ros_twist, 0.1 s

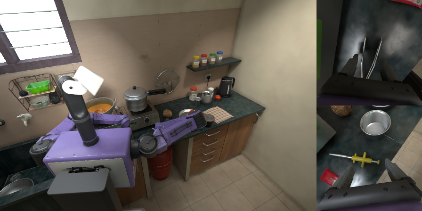R 494 -362 72, 53 -24 -82, -39 -92 2, 90. L 498 -37 34, -1 0 -100, -85 -52 1, 63. Base. Camera -432 -299 974, 83 -1 -55, -4 -100 -5

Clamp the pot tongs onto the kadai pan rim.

right_twist: {linear: {x: 0.000, y: 0.000, z: 0.000}, angular: {x: 0.00, y: 0.00, z: 0.00}}
right_gripper: {position: 0.090}
left_twist: {linear: {x: 0.004, y: 0.000, z: -0.026}, angular: {x: 0.00, y: 0.00, z: 0.00}}
left_gripper: {position: 0.063}
cmd_vel: {linear: {x: 0.000, y: 0.000}, angular: {z: 0.00}}
